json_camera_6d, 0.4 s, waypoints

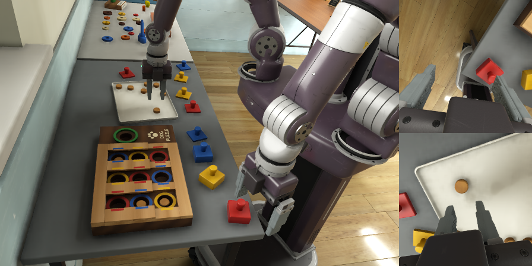R -153 -133 1061, -11 80 59, -97 3 -23, 34. L 118 156 621, -12 79 60, -50 -57 65, 94. Base. Camera 603, 12 -79 -60
{"right": {"position": [-0.153, -0.133, 1.061], "rotation": [0.201, 0.600, -0.775, -0.973, 0.031, -0.229], "gripper": 0.034}, "left": {"position": [0.118, 0.156, 0.621], "rotation": [-0.858, 0.225, -0.462, -0.501, -0.569, 0.653], "gripper": 0.094}, "base": [0.000, 0.000, 0.000]}

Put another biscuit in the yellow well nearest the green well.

{"right": {"position": [-0.138, -0.169, 1.146], "rotation": [0.203, 0.608, -0.768, -0.973, 0.035, -0.229], "gripper": 0.034}, "left": {"position": [0.118, 0.155, 0.621], "rotation": [-0.858, 0.224, -0.463, -0.501, -0.568, 0.653], "gripper": 0.094}, "base": [0.000, 0.000, 0.000]}
